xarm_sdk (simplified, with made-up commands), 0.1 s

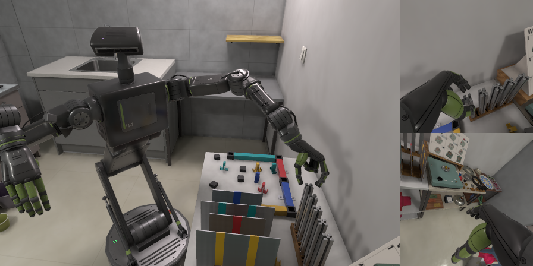R 357 -415 307, 0 0 -100, 100 0 0, 96, tips 15 -12 123, 21 106 124, 4 106 125, -13 107 122, -28 104 102. L 734 281 245, 33 -33 -89, -71 -71 0, 39, tips 15 -20 124, 24 -73 125, 6 -74 125, -10 -40 66, -22 -39 60. Base. Camera 1023 -381 793, -69 52 -50, 61 80 0
right.set_servo_cartesian([357.1, -414.7, 307.4, -179.9, -0.1, 90.0])
right.set_gripper_position(850)
right.move_thumb(14.9, -12.0, 123.1)
right.move_index(21.1, 105.6, 124.2)
right.move_middle(3.9, 106.3, 125.3)
right.move_ring(-12.6, 106.7, 121.6)
right.move_little(-28.2, 104.3, 102.2)
left.set_servo_cartesian([734.0, 280.8, 244.9, 180.0, -27.6, -45.0])
left.set_gripper_position(341)
left.move_thumb(14.8, -20.1, 124.4)
left.move_index(23.8, -73.5, 125.4)
left.move_middle(6.3, -73.8, 125.2)
left.move_ring(-10.1, -40.2, 65.9)
left.move_little(-21.6, -38.6, 59.7)
base.move(0.0, 0.0, 0.0)

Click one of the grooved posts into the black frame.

right.set_servo_cartesian([357.0, -414.7, 307.4, -180.0, 0.0, 90.0])
left.set_servo_cartesian([734.1, 282.1, 235.0, 180.1, -27.7, -45.0])
left.set_gripper_position(263)
left.move_thumb(14.8, -25.1, 124.4)
left.move_index(23.8, -68.5, 125.4)
left.move_middle(6.3, -68.9, 125.2)
left.move_little(-21.3, -38.6, 59.7)
base.move(0.1, -0.1, 0.0)
